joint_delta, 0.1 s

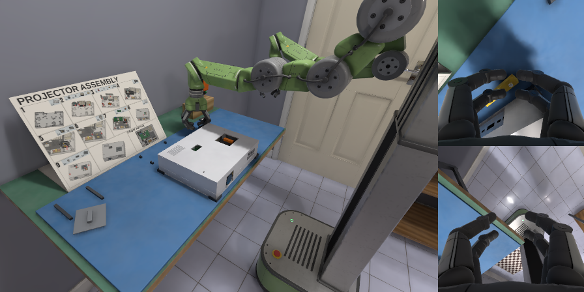R joints 9 -26 87 47 126 140 -108, 470 -257 129, -1 0 -100, -70 -72 0, 47, tips 18 -32 147, 18 32 147, -18 31 146, -18 -32 147. L joints -3 27 41 21 34 -107 83, 631 166 43, 0 0 -100, -70 -71 0, 14, tips 18 15 130, 18 -15 130, -18 -15 131, -18 15 131. Torso joints 712. Base. Camera 94 865 506, 43 -73 -53, -84 -54 6

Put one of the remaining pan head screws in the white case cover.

R500500500500500500500501t500500500m500500500r500500500 L500502488501494513494501t500500500i500500500m500500500r500500500 B500500500
